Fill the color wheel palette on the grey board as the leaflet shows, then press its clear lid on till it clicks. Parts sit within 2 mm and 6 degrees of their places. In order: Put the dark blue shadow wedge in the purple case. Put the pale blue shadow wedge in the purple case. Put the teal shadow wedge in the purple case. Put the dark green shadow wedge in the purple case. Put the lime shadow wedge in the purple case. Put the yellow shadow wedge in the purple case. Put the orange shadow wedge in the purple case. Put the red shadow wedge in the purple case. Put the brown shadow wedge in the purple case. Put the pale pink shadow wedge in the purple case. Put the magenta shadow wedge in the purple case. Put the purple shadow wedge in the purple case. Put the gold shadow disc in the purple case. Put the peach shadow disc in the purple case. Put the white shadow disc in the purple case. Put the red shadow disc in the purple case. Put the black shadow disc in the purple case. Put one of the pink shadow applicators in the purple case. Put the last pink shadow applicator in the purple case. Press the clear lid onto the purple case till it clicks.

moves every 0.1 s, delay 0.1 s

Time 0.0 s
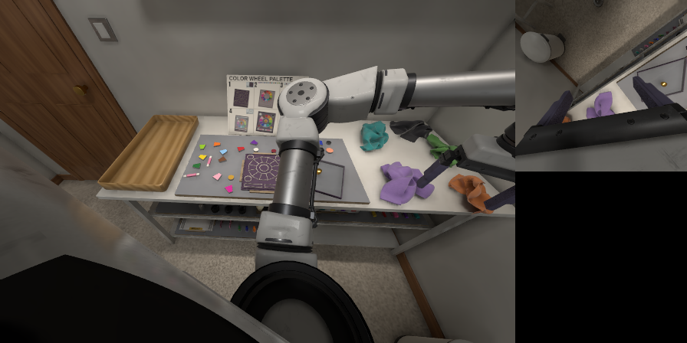C549 R607580298500600500411500546110e524544326

hold
B504498505
B514492518
B527485536
B539479551
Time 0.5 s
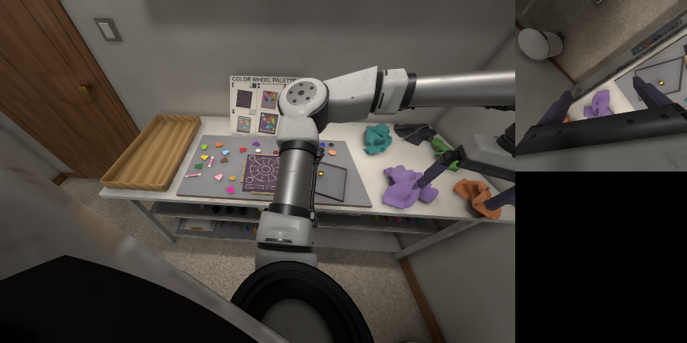C549 R607579304500600500410500544110e523544329

B548476561
B551475565
B549476563
B542478554
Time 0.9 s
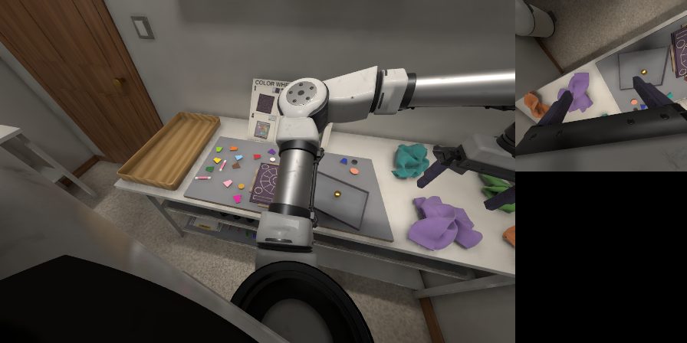C549 R608580313500600500409500541110e523545334

B531483541
B518490524
hold
hold
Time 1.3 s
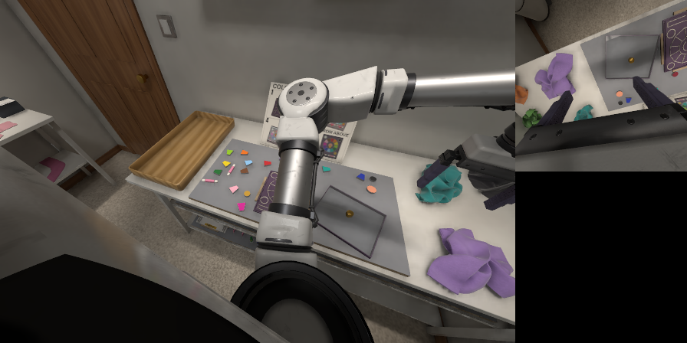C549 R602580300500600499412500547110e518544327

hold
hold
hold
hold
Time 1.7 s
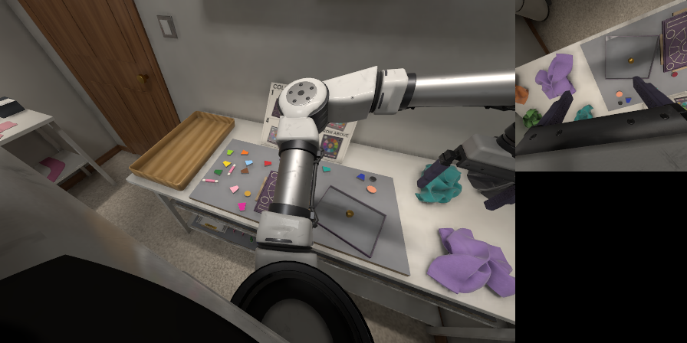C549 R607583304500600500411500546110e524547331

hold
R500503504500497500460
R501508510500494500460
R502515520500489500460
R503521528500484500500
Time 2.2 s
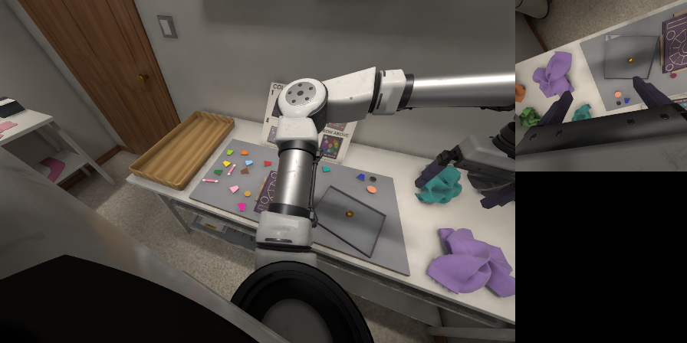C549 R608584306500600500409500542110e523548331

R504527536500479500460
R505532541500476500464
R505534544500475500500
R504535544501475500500
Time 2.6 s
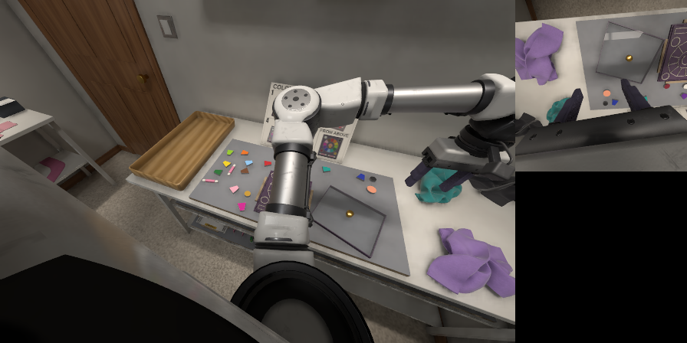C549 R609595320500600499401500515070e521552333

R504535544501474499500
R504536544501474499500
R505537544500474500500
R505538544500475500500
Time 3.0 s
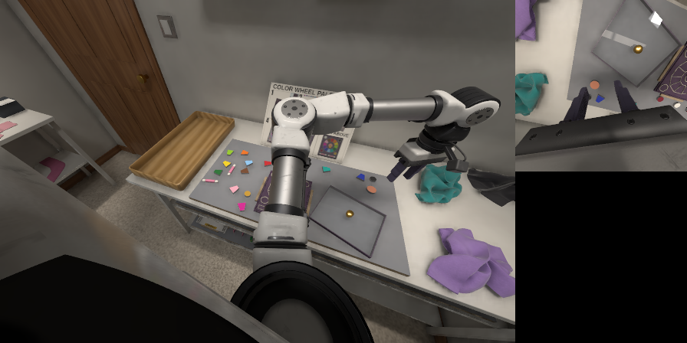C549 R611612341500600500404500473047e521561335

R505539544501475500500
R505539543501475499500
R505539540501476499500
R504537536501478500500
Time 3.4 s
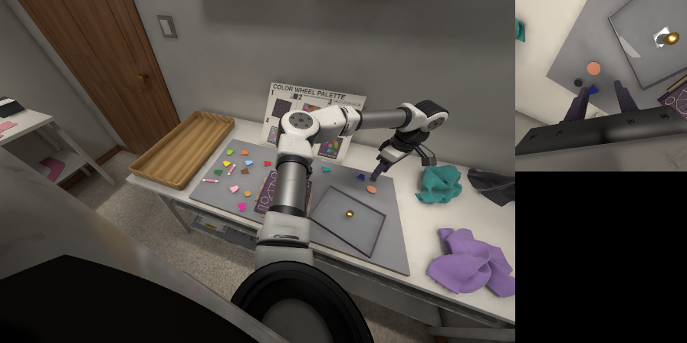C549 R613626357500600500417499444047e525567336

R504531529501483500500
R503524521501488499500
R502516512501493499500
R501509506500496500500
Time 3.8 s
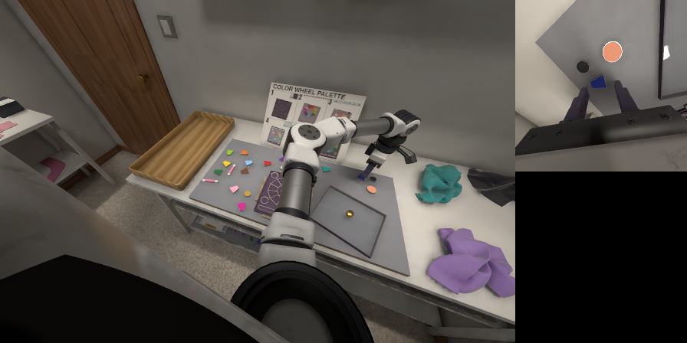C549 R609637365500600500434500425047e525572332

R501504503
hold
hold
hold
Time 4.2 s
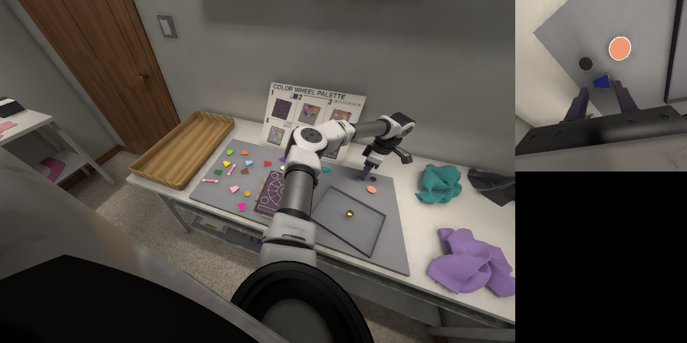C549 R614642371500600500437500422047e531576336

hold
R501505499
R501510499500500499500
R501512499
R500511500
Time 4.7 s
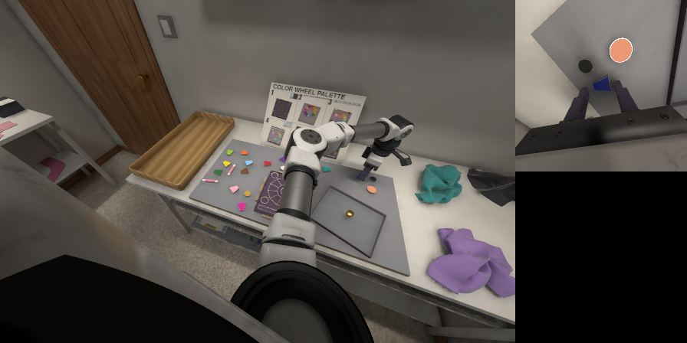C549 R615645371501600500437500422047e531577336

R500509500
R500507500
hold
R500501500
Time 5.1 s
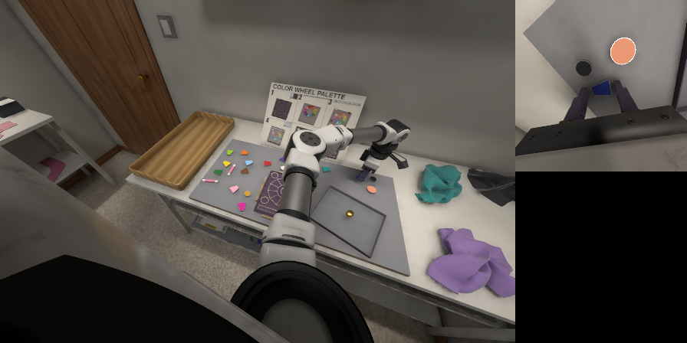C549 R615648371501600500437500422047e531579336

hold
hold
R500500500500500500481
hold
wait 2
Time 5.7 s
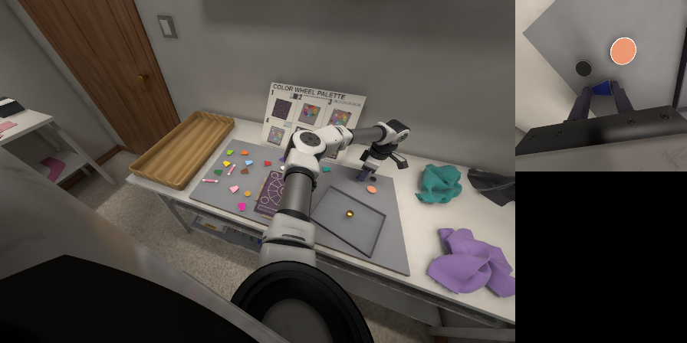C549 R615648371501600500437500422033e531579336

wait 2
R500497500500500500494
R500491500
R495484499
R487479496500501500500
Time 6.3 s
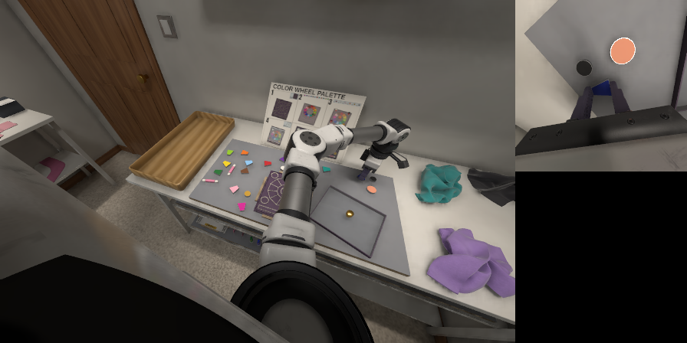C549 R614646371501600500437500422032e530577336

R475478493500502500500
R463481489500502500500
R452485485500503500500
R444490483499503500500
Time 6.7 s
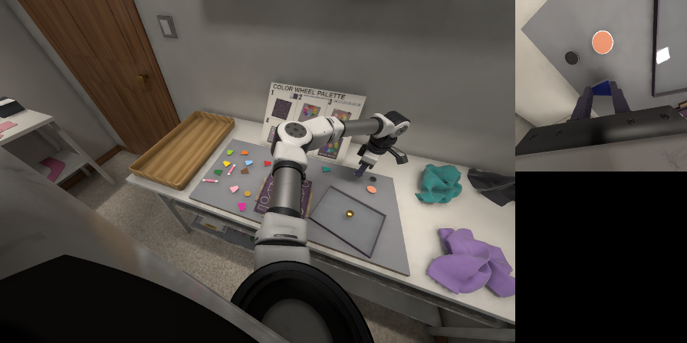C549 R603637367501600501435501424032e513571338

R439494482499504501500
R438497482499504501500
R438499481499504501500
R438500481499504500500
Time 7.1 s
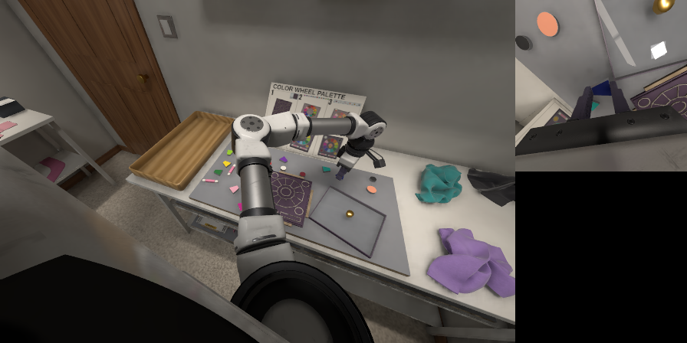C549 R581635361501600501431501427032e493569336

R439500482499504500500
R439500482499503501500
R439501482499503501500
R438503481499504500500
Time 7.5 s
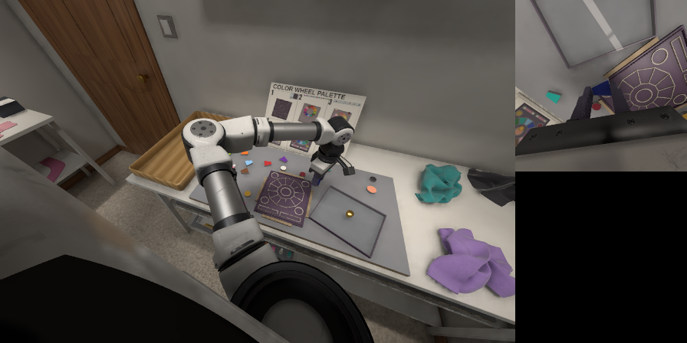C549 R556635353501600500428501431032e469567327

R440506482500504500500
R445510484500504501500
R454513486499503501500
R465514490
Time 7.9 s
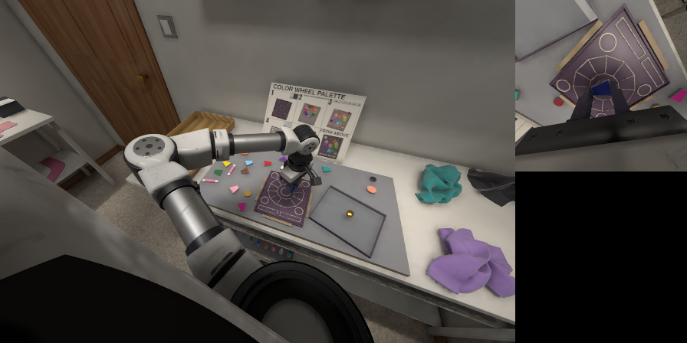C549 R531637345501600501424501435032e447567312

R476512493500501500500
R487508496500501500500
R494504498
hold
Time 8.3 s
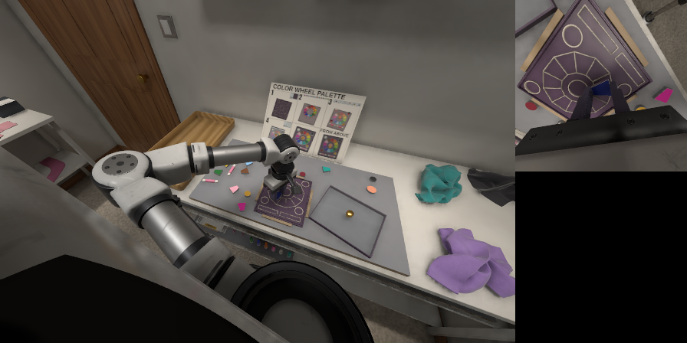C549 R520642342501600500423501437032e439569303

hold
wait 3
R500503500
R500506500500500501500
R501508500
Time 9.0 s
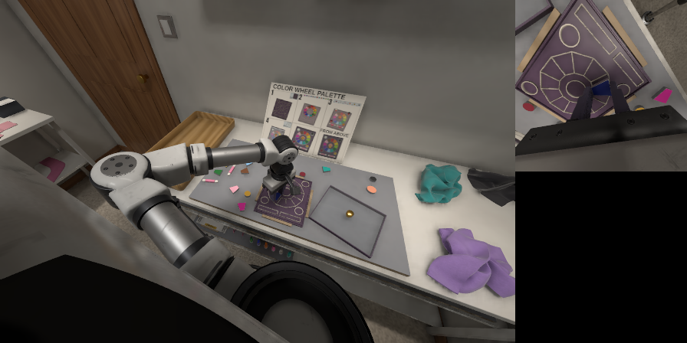C549 R520643342501600500423500437032e439569303

R501507500
R500505500
R500504500
hold
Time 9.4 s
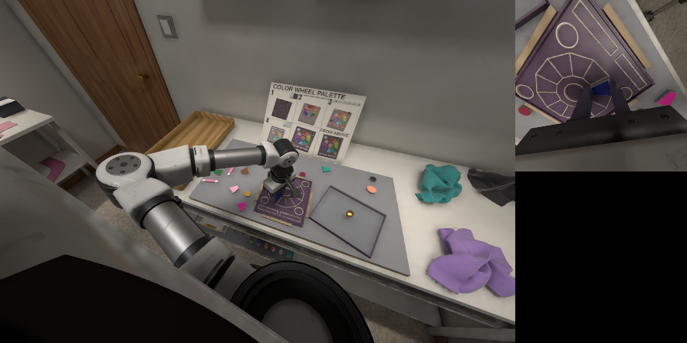C549 R520646342500600500423500437032e439570304

hold
R500500500
hold
hold
R500500500500500500510
R500500500500500500508
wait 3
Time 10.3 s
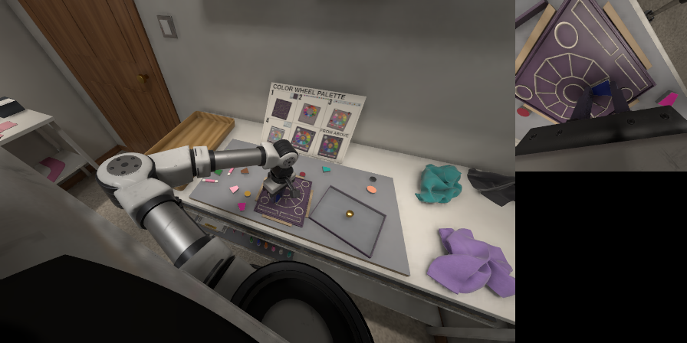C549 R520646342500600500423500437036e439570304

hold
hold
hold
R500494500500500500507
R499488501
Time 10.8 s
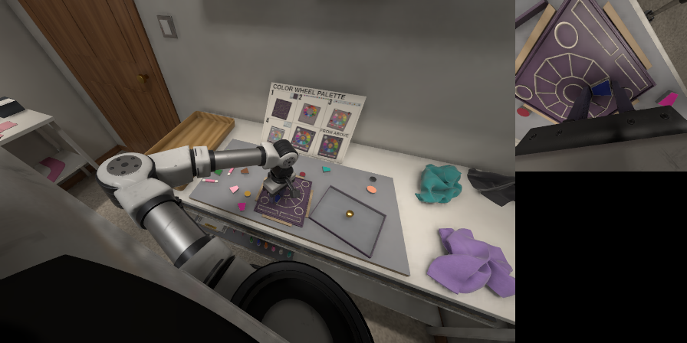C549 R520646342500600500423500437040e439570304

R496483507500501500500
R491483516500503500500
R484486527500506500500
R478491538500508500500e500502500
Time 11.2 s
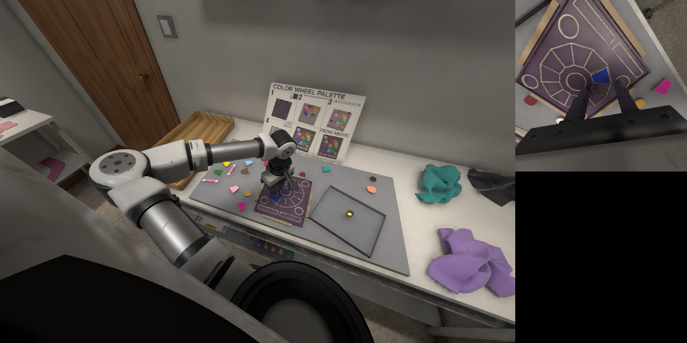C549 R516639348500600500420500440047e439567303

R474495547500510500500e501507503
R471498551500511500500
R470499553500511500500
R470501553501511500500
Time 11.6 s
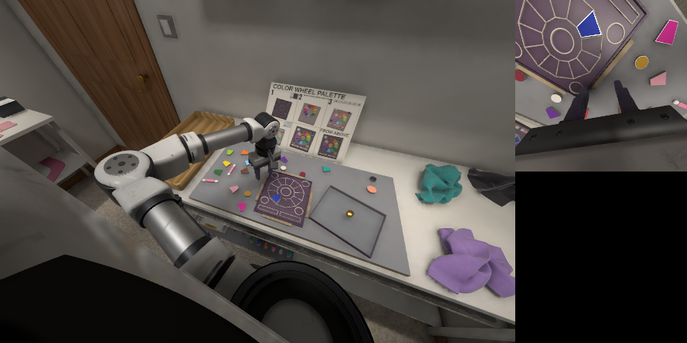C549 R506637366500600499413500451047e440569304

R472504550501511500500
R474507545501510501500
R480509536501507501500
R486511526501505500500
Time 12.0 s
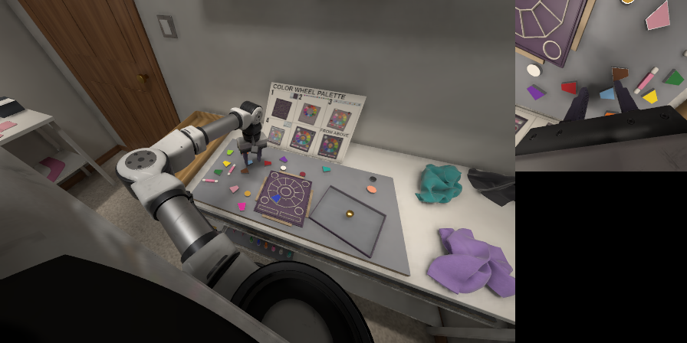C549 R495639386500600500407500464047e444572310

R491509516501504500500
R495506509
hold
hold
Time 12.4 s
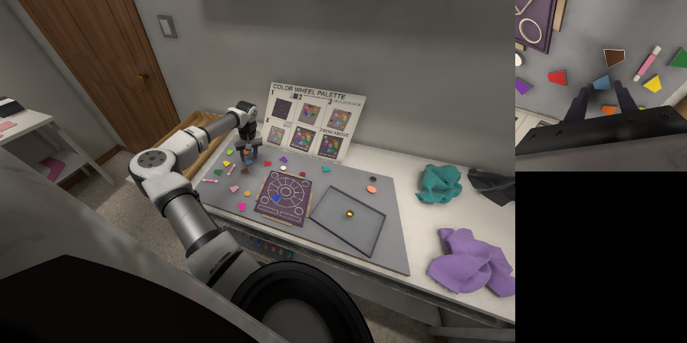C549 R491642392501600500405501469047e447575313

hold
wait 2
R500505500
R500509499
R500512499
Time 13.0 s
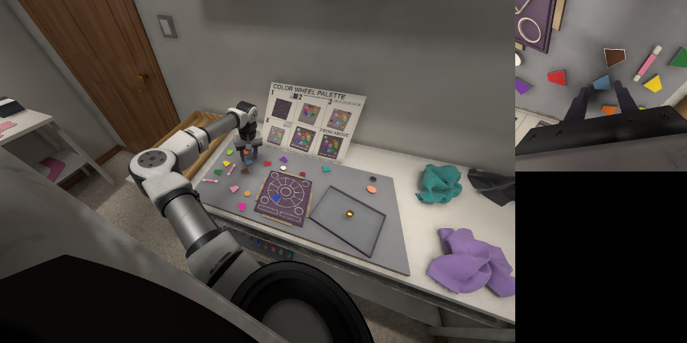C549 R491644392500600500405501469047e447576313

R500510500
R500508500
R500505500
R500503500
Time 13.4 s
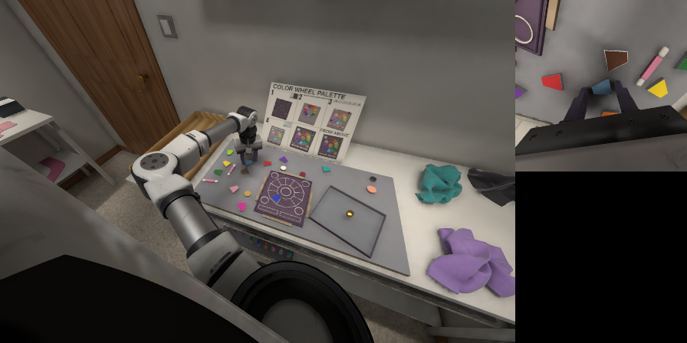C549 R492647392501600500405501469047e447578313

R500502500
hold
hold
hold
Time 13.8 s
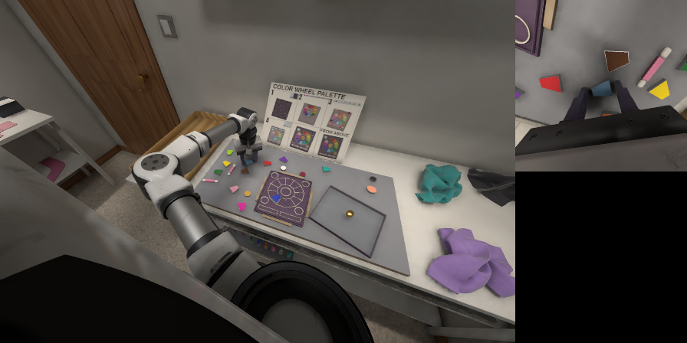C549 R492648392500600501405501469047e447578313

R500500500499500500480
hold
hold
hold
hold
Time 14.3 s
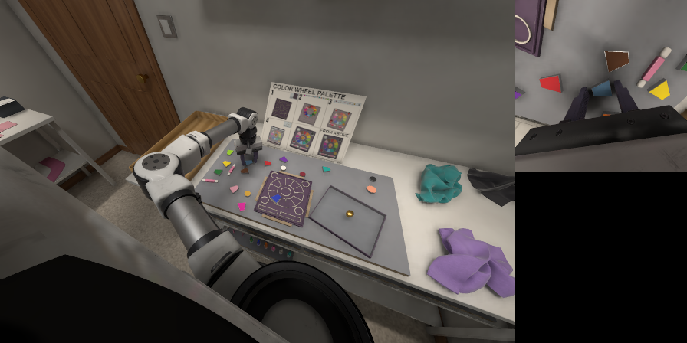C549 R492648392500600500405500469044e447578313

hold
hold
hold
R500496500500500500494
R500491500
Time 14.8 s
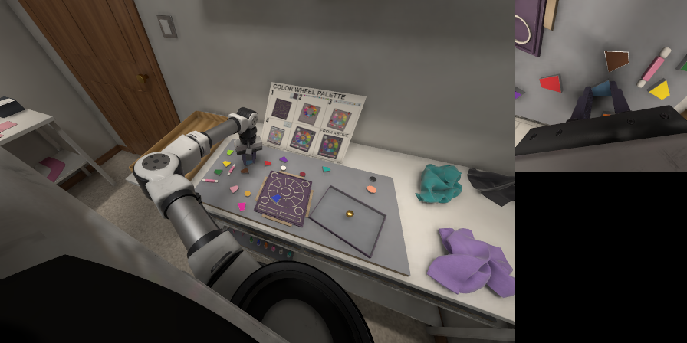C549 R492648392500600500405500468032e447578313

R502485496500498500500
R507480488500494500500
R515480477500489500500
R522483465500483500500
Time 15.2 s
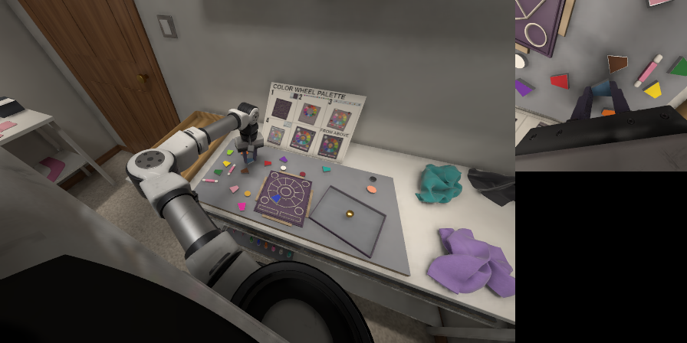C549 R490637384500600500407500462032e440570309

R529489454500478500500
R534493447500475500500
R536496444499474500500
R537499443499473499500
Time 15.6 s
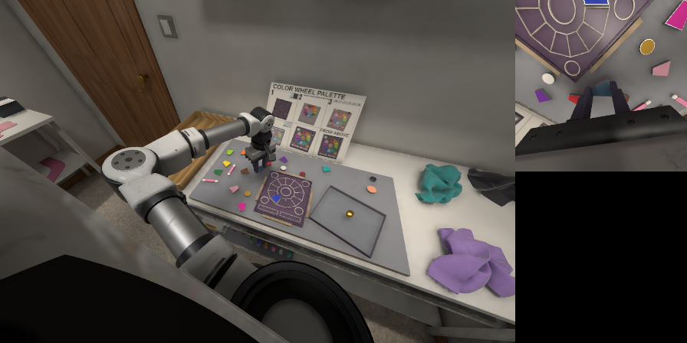C549 R506637369500600501423500436032e442569306

R535502444499473499500
R533505448499475499500e500499500
R528508456499479500500
R522511466500484500500
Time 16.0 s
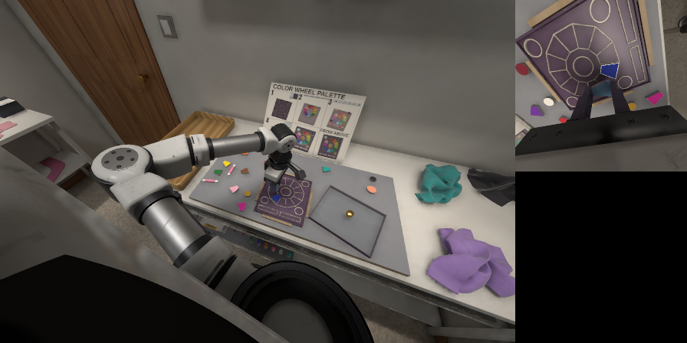C549 R521639345500600500455500411032e441566305

R515511478500489500500
R509507488500494499500
R504504495
hold
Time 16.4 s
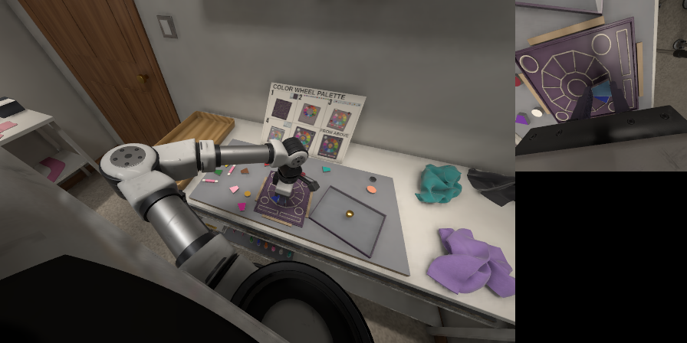C549 R526642338500600500464500407032e442567306

R500500499
hold
R500500500
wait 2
R500504500500499500500
R500508500
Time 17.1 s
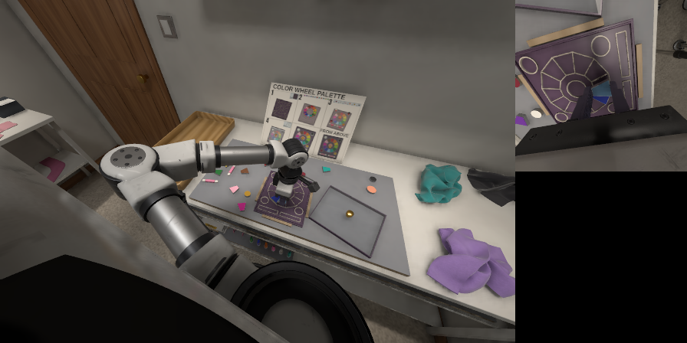C549 R526643338500600500465500406032e442567307

R500509500
R500508500
R500506500
R500504500
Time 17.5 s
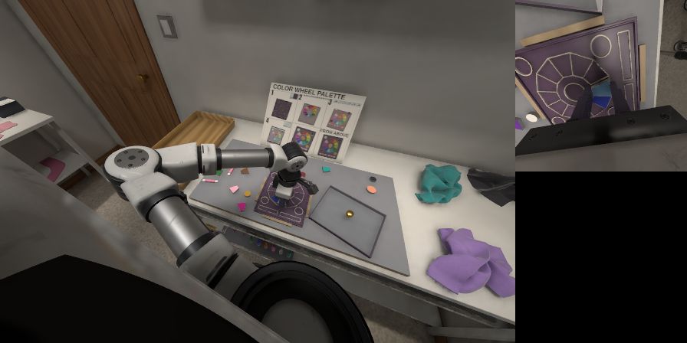C549 R526646338500600500465500406032e442569307

R500502500
hold
R500501500
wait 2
R500501500500500501510
R500501500500500501508
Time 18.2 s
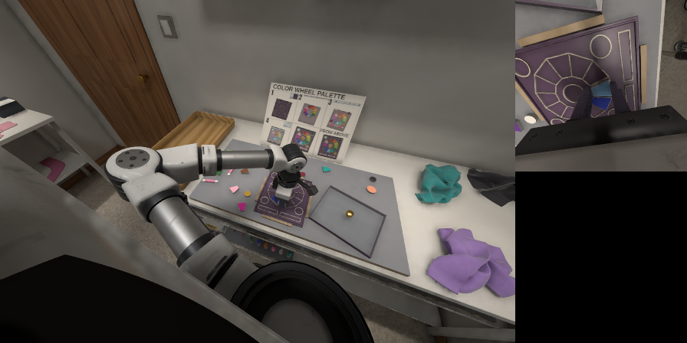C549 R526647338500600500465500406032e442569307

hold
hold
hold
hold
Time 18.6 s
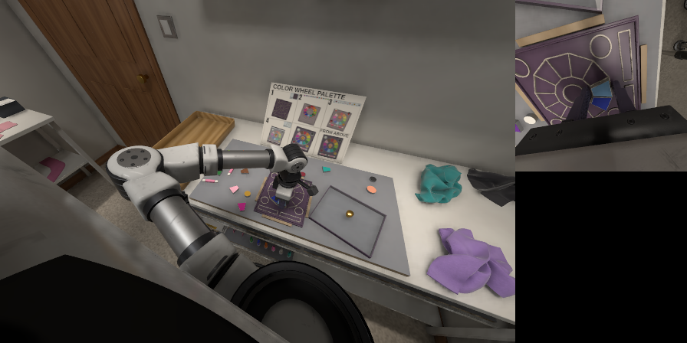C549 R526647338499600500465500406042e443569308

hold
hold
hold
hold
R500494500500500500507
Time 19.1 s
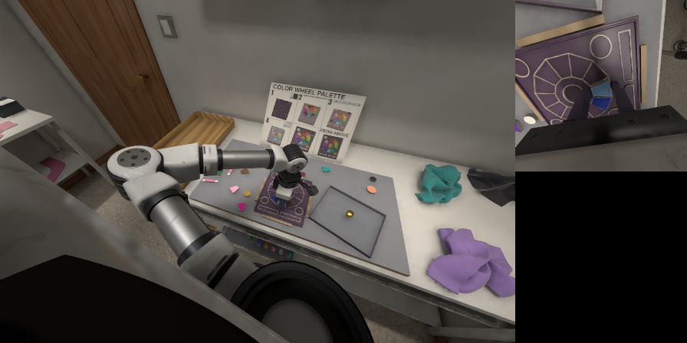C549 R526647338499600500465500406040e443569308

R501487501
R507482505500504500500
R514481510499509500500
R524484519499517500500
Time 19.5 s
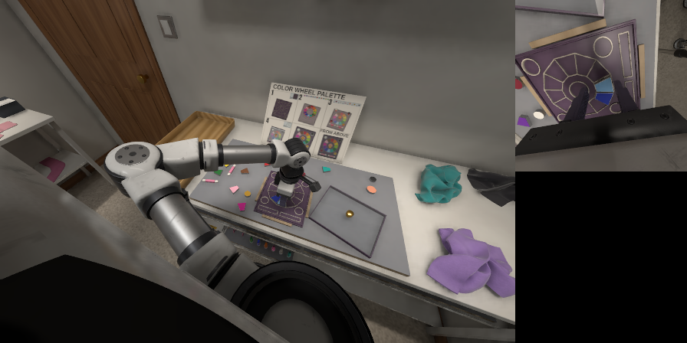C549 R528640340499600500460500409047e445566309

R533488527500523500500
R541493533500528500500
R545496536500531499500
R547499537500532499500
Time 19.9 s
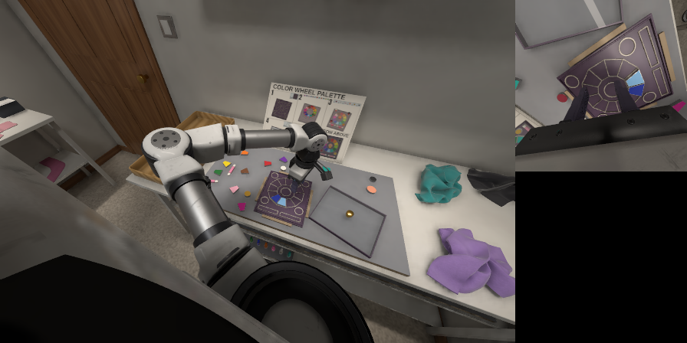C549 R542637351500600499432499426047e455566319

R547500537500532500500
R547501537501532500500
R546502537501532500500
R543506535501530500500
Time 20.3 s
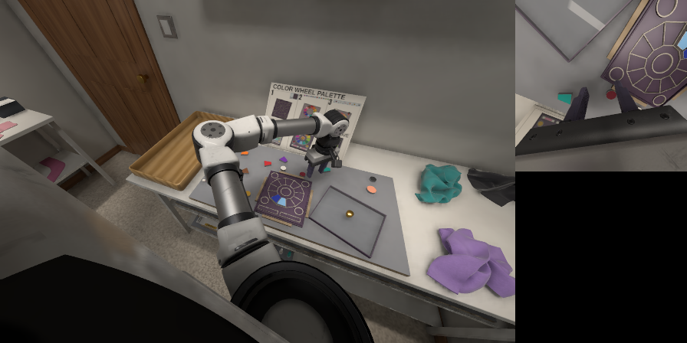C549 R564637369500600499405499470047e481570333

R539510532501527499500
R531513526501522499500
R523513519501516500500
R513510512501509500500
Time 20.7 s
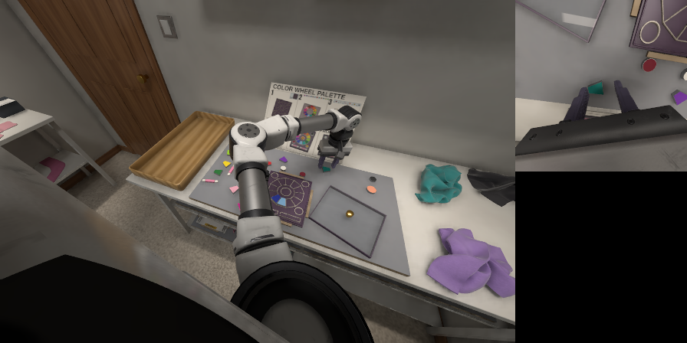C549 R573638375500600499400500504047e492572334

R507506506501505500500
hold
hold
hold
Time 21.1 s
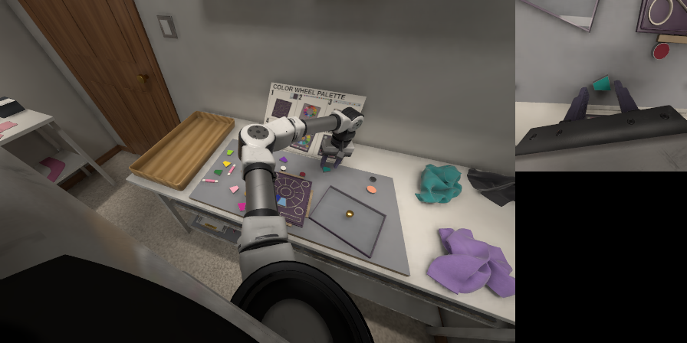C549 R579643381500600500400500507047e500576338

R500500501
hold
R500500500
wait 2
R500504500
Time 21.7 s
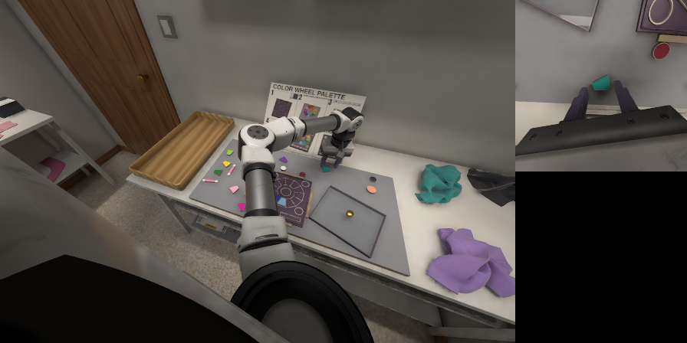C549 R579643381500600500400500507047e500576338

R500509500
R500512500
R500510501
R500507501
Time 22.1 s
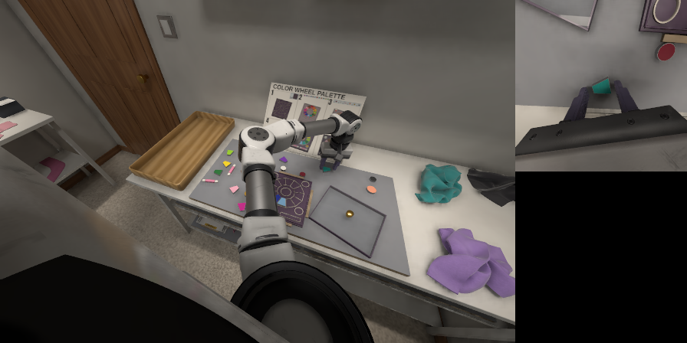C549 R579646381500600500400500507047e500578338

R500505500
R500504500
hold
hold
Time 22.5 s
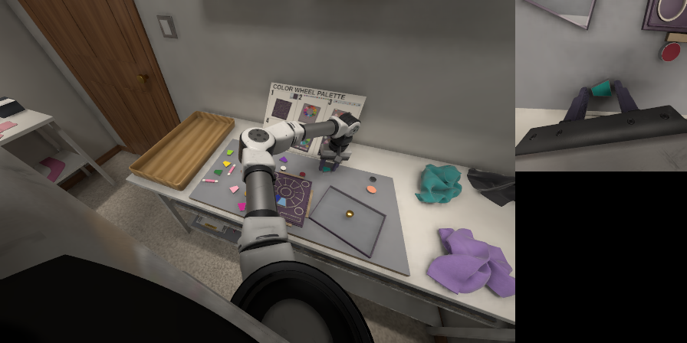C549 R579648381500600500400500507047e500579338

hold
R500500500500500499480
hold
hold
hold
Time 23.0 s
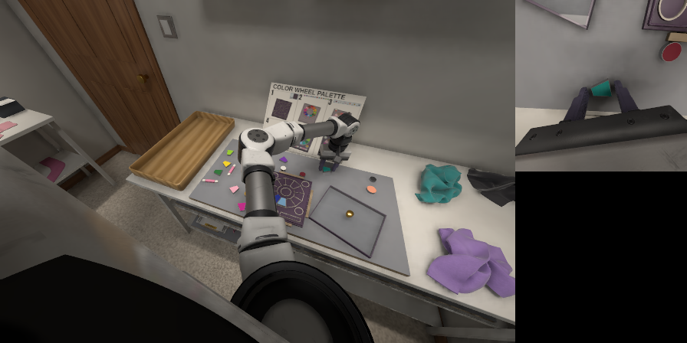C549 R579648381501600500400501507041e500579338

hold
hold
R500497500
R500491500500500501494
R497484497500497500500
